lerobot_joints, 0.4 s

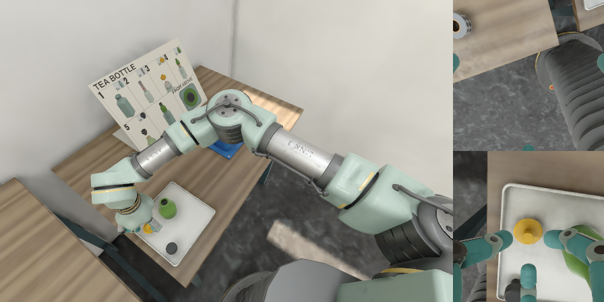R joints 91 21 -109 80 -110 85 -25, 562 -108 57, 0 0 -100, -52 -85 0, 38, tips 0 -27 146, 23 13 147, -24 14 146. L joints 109 35 -85 110 -113 124 -56, 431 141 310, 0 0 -100, 0 -100 0, 142, tips 0 82 147, 71 -41 147, -71 -41 147. Torso joints 339. Base. Camera 288 -21 682, 22 -56 -80, -91 -41 4
{"right_j1.pos": 91.0, "right_j2.pos": 20.5, "right_j3.pos": -108.9, "right_j4.pos": 79.6, "right_j5.pos": -110.3, "right_j6.pos": 85.0, "right_j7.pos": -25.1, "right_grip.pos": 27, "right_thumb_x.pos": 0.0, "right_thumb_y.pos": -26.8, "right_thumb_z.pos": 146.1, "right_index_x.pos": 22.9, "right_index_y.pos": 13.4, "right_index_z.pos": 146.5, "right_middle_x.pos": -23.5, "right_middle_y.pos": 13.7, "right_middle_z.pos": 146.1, "left_j1.pos": 109.4, "left_j2.pos": 34.7, "left_j3.pos": -84.6, "left_j4.pos": 109.6, "left_j5.pos": -112.6, "left_j6.pos": 123.9, "left_j7.pos": -55.7, "left_grip.pos": 100, "left_thumb_x.pos": 0.0, "left_thumb_y.pos": 82.0, "left_thumb_z.pos": 146.6, "left_index_x.pos": 71.1, "left_index_y.pos": -41.0, "left_index_z.pos": 146.5, "left_middle_x.pos": -71.1, "left_middle_y.pos": -41.1, "left_middle_z.pos": 146.5, "t1.pos": 339.5, "forward.pos": 0.0, "left.pos": 0.0, "turn_left.pos": 0.0}

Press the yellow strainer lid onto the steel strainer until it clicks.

{"right_j1.pos": 88.5, "right_j2.pos": 19.9, "right_j3.pos": -109.2, "right_j4.pos": 78.1, "right_j5.pos": -111.3, "right_j6.pos": 83.0, "right_j7.pos": -24.7, "right_grip.pos": 18, "right_thumb_x.pos": 0.0, "right_thumb_y.pos": -20.2, "right_thumb_z.pos": 146.1, "right_index_x.pos": 16.6, "right_index_y.pos": 9.6, "right_index_z.pos": 146.6, "right_middle_x.pos": -18.8, "right_middle_y.pos": 10.6, "right_middle_z.pos": 146.1, "left_j1.pos": 109.4, "left_j2.pos": 34.7, "left_j3.pos": -84.6, "left_j4.pos": 109.7, "left_j5.pos": -112.6, "left_j6.pos": 123.9, "left_j7.pos": -55.7, "left_grip.pos": 100, "left_thumb_x.pos": 0.0, "left_thumb_y.pos": 82.0, "left_thumb_z.pos": 146.6, "left_index_x.pos": 71.1, "left_index_y.pos": -41.0, "left_index_z.pos": 146.5, "left_middle_x.pos": -71.1, "left_middle_y.pos": -41.1, "left_middle_z.pos": 146.5, "t1.pos": 339.5, "forward.pos": -0.2, "left.pos": 0.0, "turn_left.pos": 0.0}
